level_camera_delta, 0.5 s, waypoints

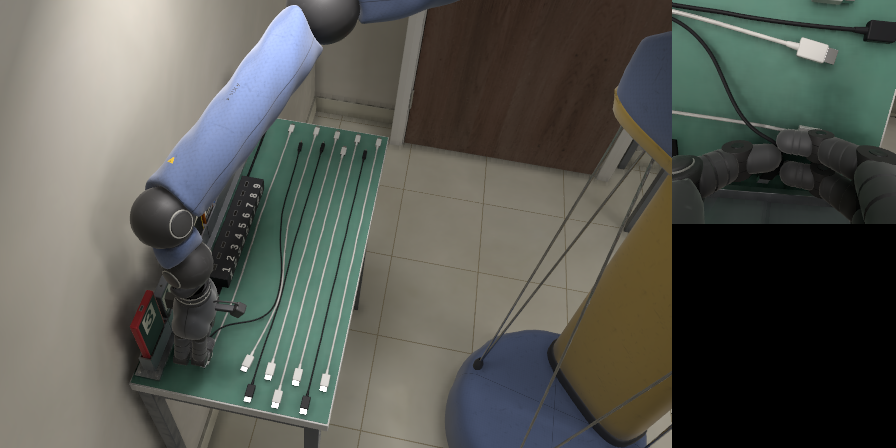R -203 1075 541, -4 100 1, -16 0 -99, 0, tips 0 -14 158, 15 3 160, -15 7 160. Base. Camera 1889, 3 79 61, 100 -4 0

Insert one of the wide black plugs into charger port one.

R513486485500487499500t500504498i500497498m500497499 B500500500
